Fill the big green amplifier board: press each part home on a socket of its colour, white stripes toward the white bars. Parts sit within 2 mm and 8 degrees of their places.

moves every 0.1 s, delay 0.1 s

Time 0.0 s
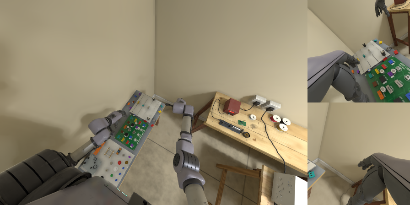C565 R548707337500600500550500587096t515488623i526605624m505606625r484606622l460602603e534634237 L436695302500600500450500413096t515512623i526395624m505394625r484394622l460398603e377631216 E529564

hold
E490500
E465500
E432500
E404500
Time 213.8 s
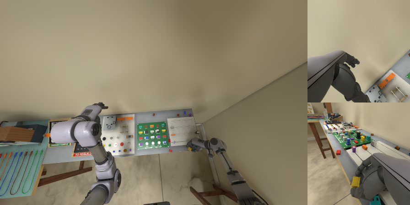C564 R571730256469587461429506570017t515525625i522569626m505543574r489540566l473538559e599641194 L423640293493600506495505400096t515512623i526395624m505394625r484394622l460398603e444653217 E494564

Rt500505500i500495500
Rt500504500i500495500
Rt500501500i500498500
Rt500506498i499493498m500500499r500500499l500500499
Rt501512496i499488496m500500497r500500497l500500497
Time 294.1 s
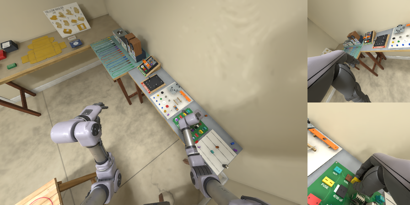C564 R585710327505600504580494560004t515537624i521555625m505555625r488542556l472540551e559650231 L432637298493600506495505400096t515512623i526395624m505394625r484394622l460398603e452649222 E494564

R479507517
R485510511
R492512506501499500500
R497514502
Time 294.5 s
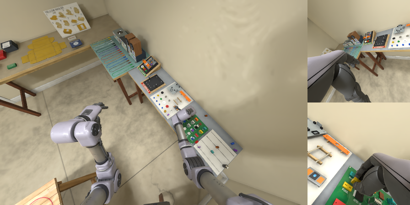C564 R577713333506600504580493560004t515537624i521555625m505555625r488542556l472540551e555648237 L432637298493600506495506400096t515512623i526395624m505394625r484394622l460398603e452649222 E494564

R500511500
hold
hold
hold
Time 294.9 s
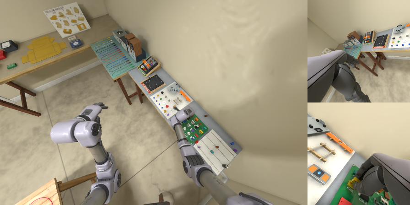C564 R576717334506600505579492561004t515537624i521555625m505555625r488542556l472540551e555647238 L432637298493600506495505400096t515512623i526395624m505394625r484394622l460398603e452649222 E494564

hold
R500502500t504529486i499484493m500486492r500500501l500500501
R500504500t508544472i498475487m500478486
R500503500t509549466i498472485m500474483
R500503500t509548466i498471484r500500499
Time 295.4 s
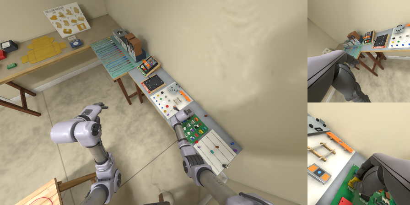C564 R576718334506600505579492561002t514538623i521555625m505555625r488542557l472540552e555647239 L432637298493600506495505400096t515512623i526395624m505394625r484394622l460398603e451649222 E494564

R500503500l500500499
R500504499m500473482
R500506498r500501500
R500508498
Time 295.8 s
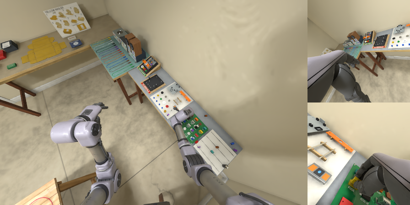C564 R576719334506600505579492561002t514539623i521556625m505555625r488542556l472540551e555647239 L432637298493600506495505400096t515512623i526395624m505394625r484394622l460398603e451649222 E494564

hold
R500507497
hold
hold
R500508496
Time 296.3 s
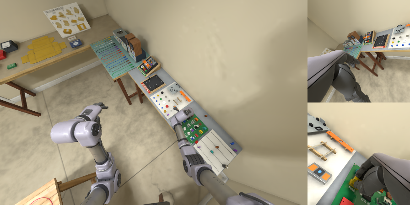C564 R576720334506600506579492561002t514539623i521556625m505555625r488543556l472540551e555647239 L432637298493600506495505400096t515512623i526395624m505394625r484394622l460398603e451649222 E494564

R500510496
R499512495
R499513494
R500514494
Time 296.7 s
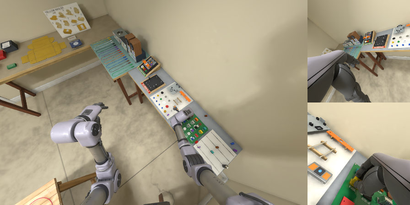C564 R576721334506600506579492561002t514539623i521556626m505555625r488543556l472540551e555647239 L432637298493600506495506400096t515512623i526395624m505394625r484394622l460398603e451649222 E494564

R499515494
R499515493
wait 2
R499517493
R499518492
R499518492
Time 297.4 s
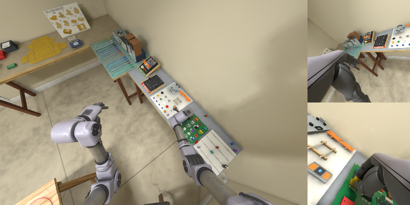C564 R576721334507600507579491561002t514539623i521556625m505555625r488543556l472540551e555647239 L432637298493600506495506400096t515512623i526395624m505394625r484394622l460398603e451649222 E494564

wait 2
R499514494
R499511495
R500507496
R500504497
R500501499
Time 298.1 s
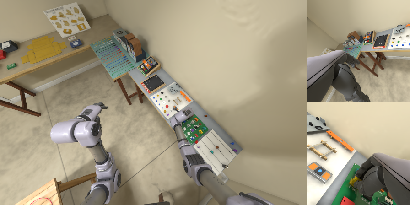C564 R576721334506600506579492561002t514539623i521556625m505555625r488543556l472540551e555647239 L432637298493600506495506400096t515512623i526395624m505394625r484394622l460398603e451649222 E494564

R500498500
R500497500
hold
hold
Rt504527487i499484493m500485492
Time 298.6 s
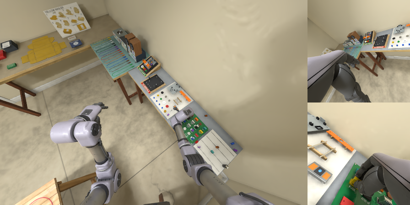C564 R576720334506600505579492561002t514539623i521556626m505556626r488543556l472540551e555647240 L432636298493600506495505400096t515512623i526395624m505394625r484394622l460398603e451649222 E494564

Rt500501500i500499500m500499500
Rt500499500i500501500m500501500
hold
Rt500501499i500501499m500500499
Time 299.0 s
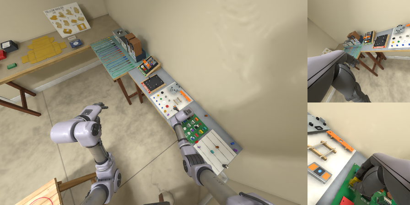C564 R576720334506600505579492561007t514536624i521558626m505557626r488543556l472540551e555647239 L432637298493600506495505400096t515512623i526395624m505394625r484394622l460398603e451649222 E494564

Rt500500499m500501499
Rt500497499i500505499m500505499
Rt500494500i501506500m500507499r500498504l500499504
Rt501495501i500504500m500504500r500499505
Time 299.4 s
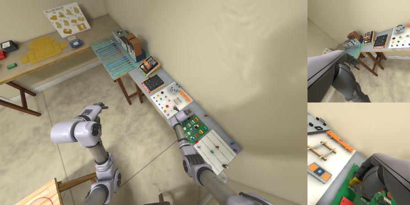C564 R576720334506600505579492561014t514533623i522562625m505562625r488543557l472540552e555647239 L432637298493600506495505400096t515512623i526395624m505394625r484394622l460398603e451649222 E494564

Rt501498501r500499505l500499505
R500497500t501500501r500499505l500499504
R500490500500501500500r500499504l500499504
R501484497500503500500r500499504
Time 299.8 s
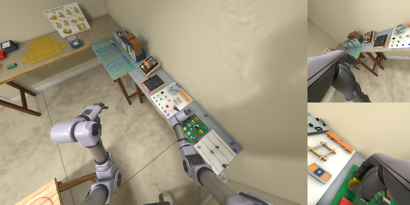C564 R576718334506600505579492560018t515531624i522563625m505563625r489541564l473538558e555647239 L432637298493600506495505400096t515512623i526395624m505394625r484394622l460398603e451649222 E494564

R502483492500506500500r500499502
R504486483499509501500
R506489474499512501500
R509493465500514501500
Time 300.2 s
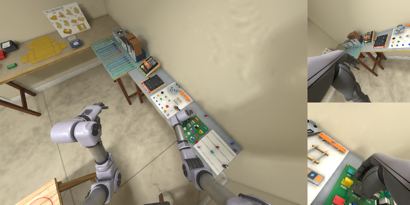C564 R578712329505600504585494552018t515531624i522563625m505563625r489540566l473538559e554648235 L432637298493600506495505400096t515512623i526395624m505394625r484394622l460398603e451649222 E494564

R511495456500516501500
R512497451499516501500
R512499451499515501500
R513500450499516501500l500500501
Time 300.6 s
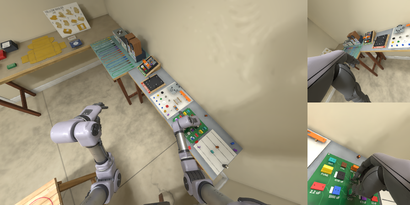C564 R583709307504600503596496528018t515531624i522563625m505563625r489540566l473538559e555651217 L432637298493600506495505400096t515512623i526395624m505394625r484394622l460398603e451649222 E494564

R513500448499516501500
R513500450499515501500
R513502449499516501500
R512503452499516501500
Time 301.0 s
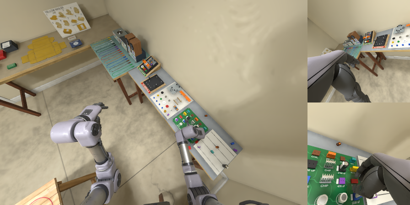C564 R589709284502600501600498504018t515531624i522563625m505563625r489540566l473538560e558650201 L432637298493600506495505400096t515512623i526395624m505394625r484394622l460398603e451649222 E494564

R511503455499515501500
R510504463499514501500
R508507470499513501500
R505509480499511501500
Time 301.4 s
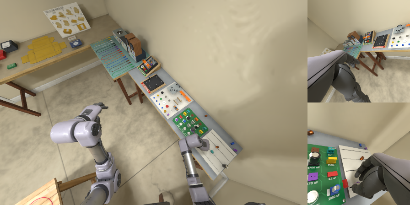C564 R593711267501600500598499482018t515531624i522563625m505563625r489540566l473538560e561648191 L432637298493600506495505400096t515512623i526395624m505394625r484394622l460398603e451649222 E494564

R502511490499507501500
R501510496500504500500
R500504499500501500500
R500501500
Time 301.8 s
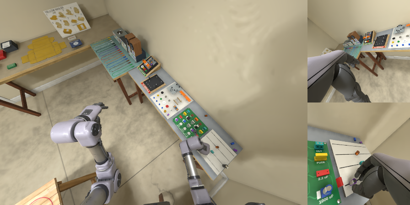C564 R594715264500600500597500475018t515531624i522563625m505563625r489540566l473538560e562648191 L432637298493600506495505400096t515512623i526395624m505394625r484394622l460398603e451649222 E494564

R500500501
hold
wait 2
R499501501
hold
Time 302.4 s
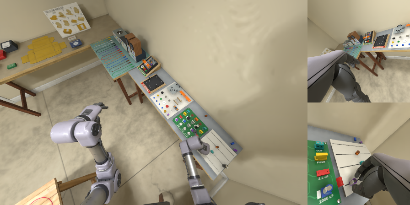C564 R594715264500600500597500475018t515531624i522563625m505563625r489540566l473538560e562648191 L432637298493600506495505400096t515512623i526395624m505394625r484394622l460398603e451649222 E494564

hold
hold
R504500498500499500500t500497500i500502500m500502500
R508501498500498500500t500495500i500504500m500504500
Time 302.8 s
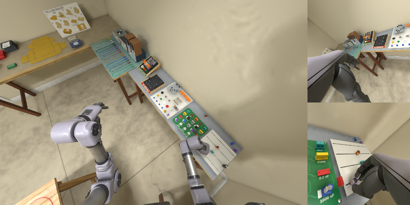C564 R594715264500600500597500476019t515530624i522564625m505564625r489540566l473538560e563648191 L432637298493600506495505400096t515512623i526395624m505394625r484394622l460398603e451649222 E494564

R507506498t500496500
R503511499
R500513500
R500511500
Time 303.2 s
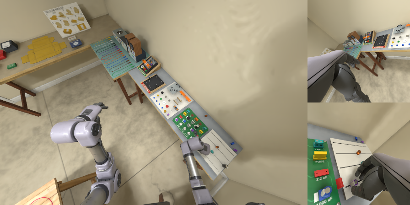C564 R596719263500600500597500477026t515527624i522567625m505567625r489540566l473538560e565648191 L432637298493600506495505400096t515512623i526395624m505394625r484394622l460398603e451649222 E494564

R500506500
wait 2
Rt500504500i500497500m500497500
Rt500505500i500496500m500495500
Rt500505500i500496500m500495500
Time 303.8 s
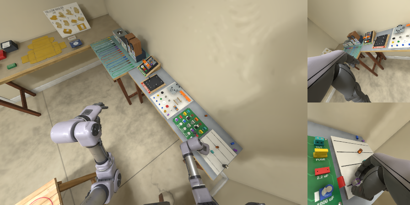C564 R596721263500600500597500477022t515528624i522566625m505566625r489540566l473538560e565648192 L432637298493600506495505400096t515512623i526395624m505394625r484394622l460398603e451649222 E494564

Rt500504500i500496500m500495500
Rt500504500i500496500m500495500
Rt500504500i500496500m500495500
Rt500504500i500495500m500495500
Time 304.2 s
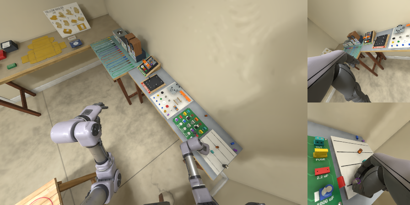C564 R596721263500600500597500477013t515533624i522561625m505560625r489540566l473538560e565648192 L432637298493600506495505400096t515512623i526395624m505394625r484394622l460398603e451649222 E494564

Rt500501500i500499500m500499500
Rt501508498i500497499m500497498r500500499l500500499
Rt501515495i500495498m500494497r500500497l500500497
Rt502518493i499492497m500492496
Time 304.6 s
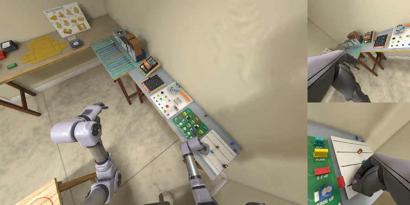C564 R596721263500600500597500477010t515534625i522560626m505558626r489540566l473538560e565648191 L432637298493600506495505400096t515512623i526395624m505394625r484394622l460398603e451649222 E494564

Rt501516494r500500497l500500498
R500497500t501516495i499490497m500491496r500500497l500500498
R500491500l500500498
R500485501r500500497l500500498
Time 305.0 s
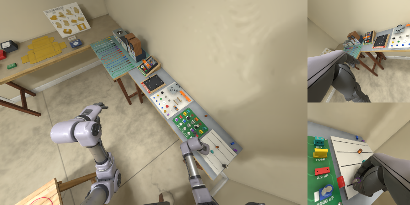C564 R596720263500600500597500477008t515536624i522560625m505558625r489540562l473538556e565648191 L432637298493600506495505400096t515512623i526395624m505394625r484394622l460398603e451649222 E494564

R499482504
R498484510t502517494r500501497l500501498
R496487518
R495491527
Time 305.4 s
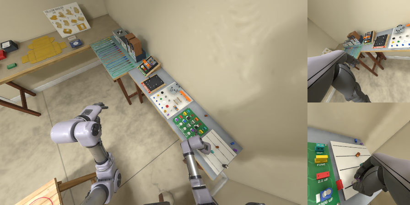C564 R595713266500600500597500477008t515536624i522559626m505557625r488541558l473539554e564649194 L432637298493600506495505400096t515512623i526395624m505394625r484394622l460398603e451649222 E494564

R493495534500501500500r500501499l500501498
R492497539
R491499540500501500500
R491500538r500501499l500501499
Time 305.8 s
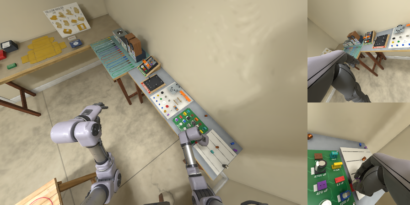C564 R592710282500600500597500476008t515536624i522559626m505557625r488542557l472540552e561651209 L432637298493600506495506400096t515512623i526395624m505394625r484394622l460398603e452649222 E494564

R493501533
R495504524
R497507516500501500500
R498509510
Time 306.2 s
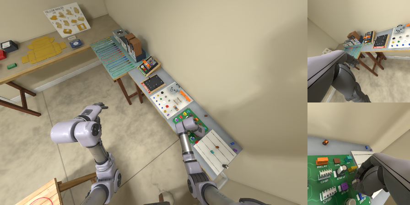C564 R589711294500600500597500475008t515536624i522559626m505557625r488543556l472540551e559651220 L432637298493600506495506400096t515512623i526395624m505394625r484394622l460398603e452649222 E494564

R499511505
R500509500
R500504499
hold
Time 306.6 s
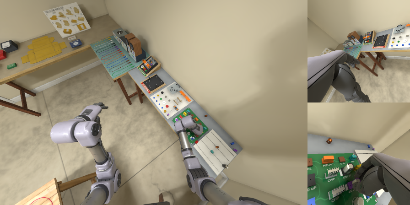C564 R589716296500600499597500474008t515536624i522559626m505557625r488543556l472540551e559651223 L432637298493600506495505400096t515512623i526395624m505394625r484394622l460398603e452649222 E494564

R500500500
hold
R499501500500499499500t504529486i499484493m500486493r500500501l500499501
R498502501500497497500t507544472i498475487m500477486
R498502501499495496500t508549466i498471485m500474484
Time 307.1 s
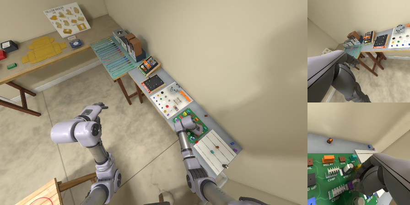C564 R589716296501600500597499476007t515537624i522559625m505557625r488543556l472540551e558651223 L432637298493600506495505400096t515512623i526395624m505394625r484394622l460398603e451649222 E494564

R498502501499494496500m500473483
R498502501500496496500i498471484r500500499l500501499
R498503499m500472481
R499504499
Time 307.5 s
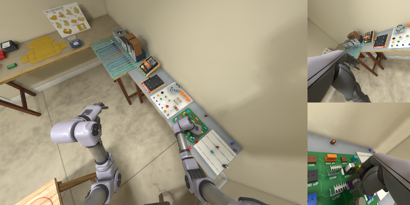C564 R588717297507600499598493482005t513539623i522559625m505558626r488543556l472540551e556651223 L432637298493600506495505400096t515512623i526395624m505394625r484394622l460398603e451649222 E494564

R500504499
R499506499t511546468
R499509498
R499511497
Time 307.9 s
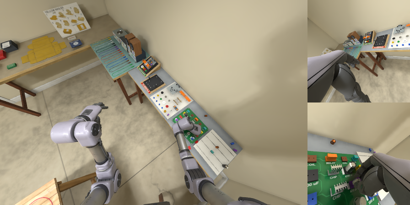C564 R588718297508600499598492482005t513538623i521559625m505558626r488543556l472540551e556651223 L432637298493600506495506400096t515512623i526395624m505394625r484394622l460398603e451649222 E494564

R498513496t511547467i498472486m500473483
R498516495
R498519493
R498520492
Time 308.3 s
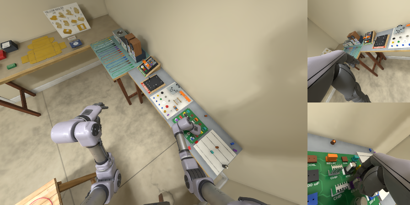C564 R588718297509600500598492482005t513539623i522559625m505559625r488543556l472540551e556651223 L432637298493600506495506400096t515512623i526395624m505394625r484394622l460398603e451649222 E494564

hold
hold
R498516493
R498513494
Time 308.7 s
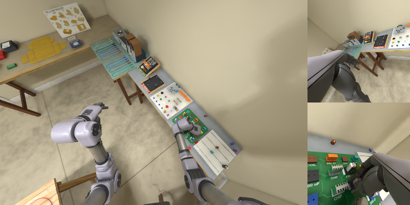C564 R588718297509600500598491482005t513539623i522560625m505559625r488543556l472540551e556651223 L432637298493600506495506400096t515512623i526395624m505394625r484394622l460398603e451649222 E494564

R499510495
R499507496
R499504497
R500501498
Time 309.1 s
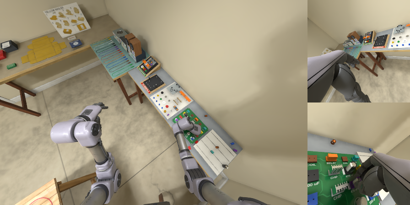C564 R588718297508600499598492482005t513540623i522560626m505559626r488543556l472540551e556651223 L432637298493600506495506400096t515512623i526395624m505394625r484394622l460398603e451649222 E494564

R500499500
R500496501
hold
hold
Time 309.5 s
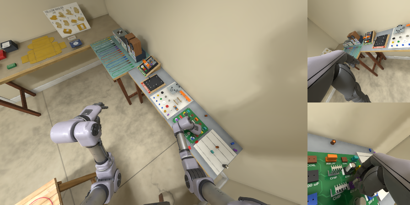C564 R588717297507600499598493482005t513539623i522560626m505559626r488543556l472540551e556651223 L432636298493600506495505400096t515512623i526395624m505394625r484394622l460398603e451649222 E494564

R501500500
hold
hold
hold
R499501500499501497500
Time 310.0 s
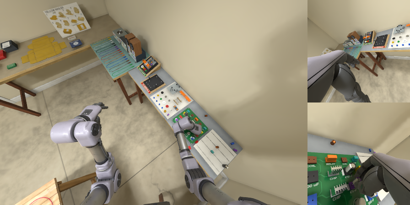C564 R588717297507600499598493482005t513539623i522560626m505559626r488543556l472540551e556651223 L432637298493600506495505400096t515512623i526395624m505394625r484394622l460398603e451649222 E494564

R498501500499503494500
R497501500500504493500
R497502499500503493500
R498502499500502496500
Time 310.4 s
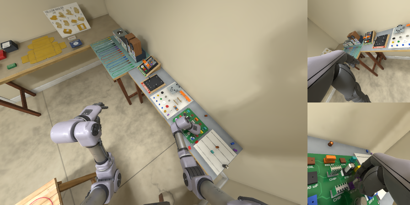C564 R588717297517599498596483478005t513539623i522560626m505559626r488543556l472540551e554650226 L432637298493600506495505400096t515512623i526395624m505394625r484394622l460398603e452649222 E494564

R499503500
R500504500
R500504499
R500506498
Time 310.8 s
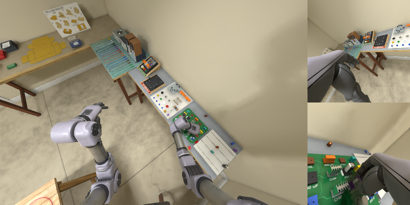C564 R588718297518598498596482477005t512540623i522560626m505559626r488543556l472540551e553650227 L432637298493600506495505400096t515512623i526395624m505394625r484394622l460398603e451649222 E494564

R500509497
R499511497
R499512496
hold
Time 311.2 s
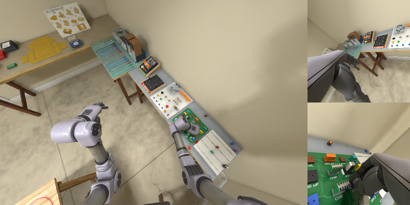C564 R588719297518598498595482476005t513540623i522560626m505559626r488543556l472540551e553650227 L432637298493600506495506400096t515512623i526395624m505394625r484394622l460398603e451649222 E494564

hold
R499506497
R499503498
R500500499
R500498500
hold
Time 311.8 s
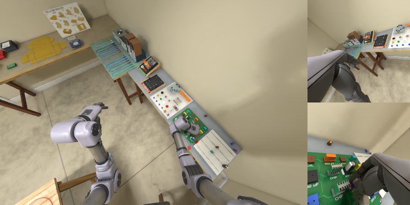C564 R587719297518598498596482477005t513540623i522560626m505559626r488543556l472540551e553650227 L432637298493600506495505400096t515512623i526395624m505394625r484394622l460398603e451649222 E494564

R500498500
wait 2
Rt505526487i499484494m500485492
Rt499500500i500499500m500499500
Rt500499500i500501500m500501500
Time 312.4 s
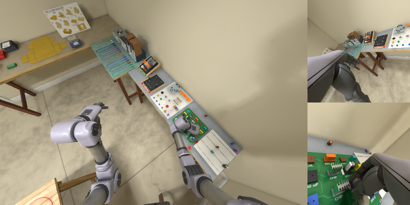C564 R588719297518598498596482477007t513538623i522561626m505559626r488543556l472540551e553650227 L432637298493600506495505400096t515512623i526395624m505394625r484394622l460398603e451649222 E494564

hold
Rt500501499i500500499m500501499
Rt500500499i500500499
Rt500496499i500504499m500504499
Rt501491500i501507499m500507499r500498505l500498504
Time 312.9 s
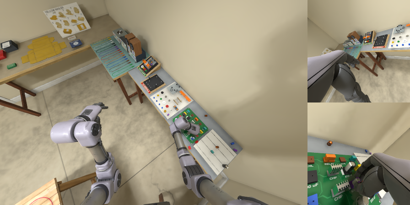C564 R588719297518598498596482477013t513535623i522564625m505562626r488543556l472540551e553650227 L432637298493600506495505400096t515512623i526395624m505394625r484394622l460398603e451649222 E494564

Rt502492501i500505500r500499505l500499504
Rt502495502i500501500m500502500r500500506l500499504
R500497500i500498500m500499500r500499505l500499504
R500490500i500497500r500499504l500499504
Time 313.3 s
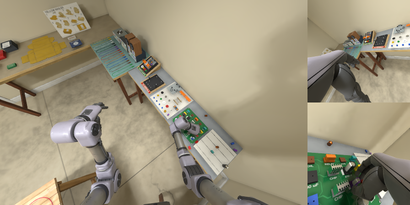C564 R588718297518598498596482477025t515528624i522568625m505567625r488542562l473539555e553650227 L432637298493600506495505400096t515512623i526395624m505394625r484394622l460398603e451649222 E494564

R502486498m500499500r500499503l500499503
R506487495500500501500
R513489491500500502500
R520492486500500503500l500500501
